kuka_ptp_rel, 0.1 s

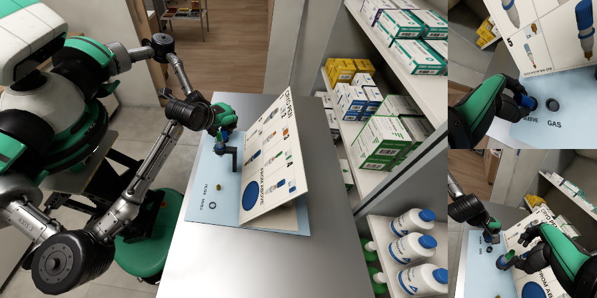R joints 82 29 -63 100 77 -64 15, 504 63 251, -1 22 -97, 59 79 17, 33, tips 14 22 125, 24 71 125, 6 71 125, -10 40 66, -21 39 59. L joints 82 60 -93 119 39 -83 96, 489 232 54, 0 0 -100, -86 -50 0, 22, tips 15 -29 125, 23 -66 125, 7 -65 126, -10 -42 56, -22 -41 51. Torso joints 256. Base. Camera 591 -394 704, -11 63 -77, 99 13 -3

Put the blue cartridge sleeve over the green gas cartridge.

R: PTP_REL {A1 -3.97, A2 2.51, A3 1.98, A4 1.54, A5 0.43, A6 4.74, A7 1.94}
L: PTP_REL {A1 1.03, A2 -1.07, A3 1.62, A4 0.58, A5 2.02, A6 -3.82, A7 1.55}
L: GRIP(7.0)
L: SET_index({index_x 0.3, index_y 1.1, index_z 0.7})
